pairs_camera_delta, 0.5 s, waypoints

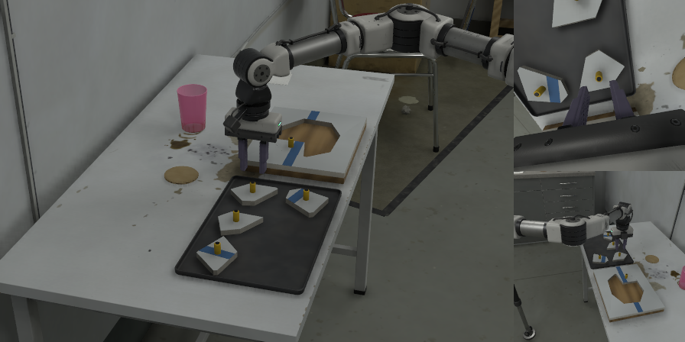R -7 -12 1822, 0 88 48, -95 -15 27, 32. Base. Camera 1701, 0 -87 -48

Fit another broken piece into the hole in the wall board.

position x=-2 y=+5 z=-2 rotation rx=+0.0 ry=-0.9 rz=-0.5 | base forward=+0 left=+0 turn_left=+0.0
